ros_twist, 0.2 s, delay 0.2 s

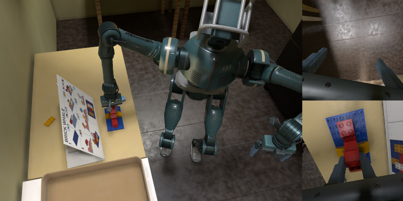R 198 -483 75, -2 -1 -100, 38 -92 0, 31. L 477 246 351, 0 0 -100, 0 100 0, 110. Base. Camera 979 -187 1292, -59 -6 -81, -16 99 4

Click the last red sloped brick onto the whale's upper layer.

right_twist: {linear: {x: 0.000, y: -0.004, z: -0.008}, angular: {x: 0.00, y: 0.00, z: 0.00}}
right_gripper: {position: 0.000}
left_twist: {linear: {x: 0.000, y: 0.000, z: 0.000}, angular: {x: 0.00, y: 0.00, z: 0.00}}
left_gripper: {position: 0.110}
cmd_vel: {linear: {x: 0.000, y: 0.000}, angular: {z: 0.00}}
